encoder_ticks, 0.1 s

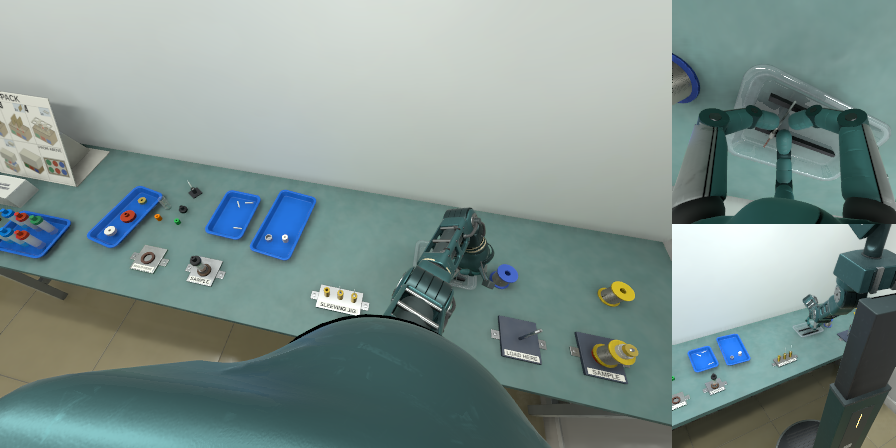R joints 15 37 44 -40 -74 -97, 553 -196 16, 0 0 -100, -2 100 0, 13, tips 0 -15 137, 13 7 137, -13 7 136. Torso joints 735. Base. Camera 96 24 816, 51 19 -84, 34 -94 0
2216,2474,2552,1590,1210,946,13,0,-15,137,13,7,137,-13,7,136,735,0,0,2048

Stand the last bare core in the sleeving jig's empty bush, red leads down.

2217,2475,2539,1587,1221,953,13,0,-14,136,13,7,137,-13,8,137,735,0,0,2048
